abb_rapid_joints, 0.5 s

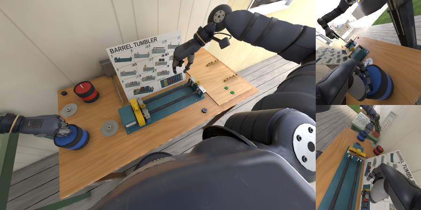R joints 115 80 -109 112 122 -67 -48, 432 -301 1040, 0 0 -100, 28 96 0, 17, tips 15 24 125, 16 69 126, 7 43 74, -9 40 66, -21 39 59. L joints 47 72 -52 108 117 -78 -78, 399 274 928, 1 -8 -100, 25 96 -8, 0, tips 18 -41 106, 19 -57 108, 7 -45 63, -10 -43 56, -22 -42 51. Torso joints 690. Base. Camera 112 -30 1387, 47 -22 -85, -43 -90 0
T_ROB_R: MoveAbsJ [114.7,80.1,-109.2,111.7,122.0,-66.8,-47.7], vmax, fine, tool0;
T_ROB_R: g_MoveTo 17.4;
T_ROB_R: Set_thumb [15.3,23.9,124.6];
T_ROB_R: Set_index [15.6,69.2,125.6];
T_ROB_R: Set_middle [6.5,43.4,74.1];
T_ROB_R: Set_ring [-9.4,40.4,66.0];
T_ROB_R: Set_little [-21.3,38.9,59.3];
T_ROB_L: MoveAbsJ [47.0,71.8,-52.4,107.8,116.9,-77.8,-77.9], vmax, fine, tool0;
T_ROB_L: g_MoveTo 0.0;
T_ROB_L: Set_thumb [18.0,-40.6,106.2];
T_ROB_L: Set_index [18.9,-56.7,107.6];
T_ROB_L: Set_middle [6.6,-45.0,63.0];
T_ROB_L: Set_ring [-9.8,-42.7,56.2];
T_ROB_L: Set_little [-22.1,-42.1,50.7];
Set_torso [690.2];
Set_base [0.0,0.0,0.0];

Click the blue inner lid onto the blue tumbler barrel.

T_ROB_R: g_MoveTo 17.6;
T_ROB_R: Set_thumb [15.4,23.3,124.8];
T_ROB_R: Set_index [16.0,68.9,125.7];
T_ROB_R: Set_middle [6.5,43.5,74.3];
T_ROB_R: Set_ring [-9.5,40.6,66.1];
T_ROB_R: Set_little [-21.1,38.9,58.8];
T_ROB_L: MoveAbsJ [49.7,68.5,-54.1,107.8,111.4,-81.6,-71.4], vmax, fine, tool0;
T_ROB_L: Set_thumb [19.2,-45.9,103.4];
T_ROB_L: Set_index [20.0,-51.1,104.5];
T_ROB_L: Set_ring [-10.0,-42.1,56.0];
T_ROB_L: Set_little [-21.8,-42.1,50.7];
